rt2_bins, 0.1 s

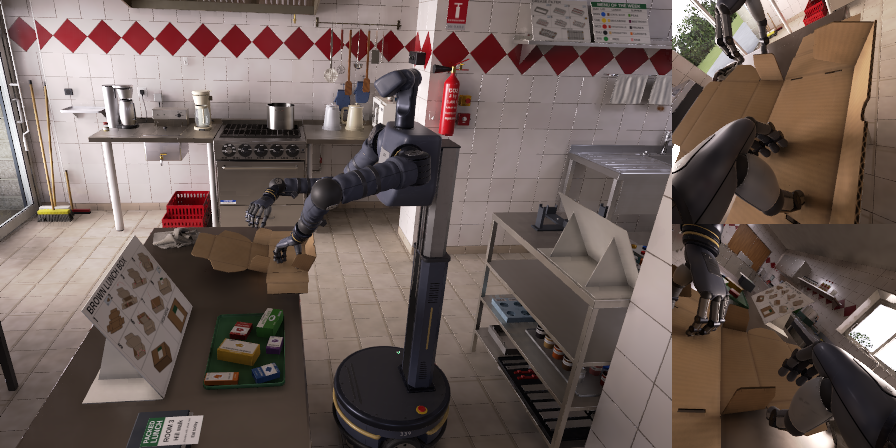R 587 -179 969, 26 40 -88, 42 77 48, 44, tips 15 18 124, 21 76 126, 4 77 125, -12 77 122, -28 78 109. L 464 24 897, 0 0 -100, -67 74 0, 62, tips 15 -9 124, 21 -85 125, 4 -85 125, -13 -86 122, -27 -88 109. Base. Camera 538 1677 1740, -14 -91 -38, -99 14 3

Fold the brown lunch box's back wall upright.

0 125 128 127 119 133 138 149 128 124 129 128 129 129 128 128 128 128 127 128 128 126 128 128 128 128 128 128 128 130 128 129 129 128 128 128 128 128 128 128 128 128 128 128 128 128 128 128
